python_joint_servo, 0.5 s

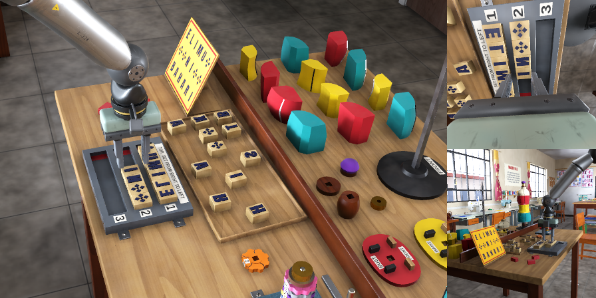R joints -31 27 -12 113 8 40 104, 472 170 843, 0 0 -100, -100 0 0, 41. Torso joints 447. Base. Camera 277 -789 1643, 30 73 -62, 94 -34 5
arm.servo_j([-0.544, 0.477, -0.205, 1.978, 0.143, 0.700, 1.822])
arm.gripper.move(0.041)
torso.move(0.447)
base.move(0.000, 0.000, 0.000)

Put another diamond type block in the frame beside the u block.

arm.servo_j([-0.466, 0.648, -0.176, 1.612, 0.135, 0.894, 1.810])
arm.gripper.move(0.047)
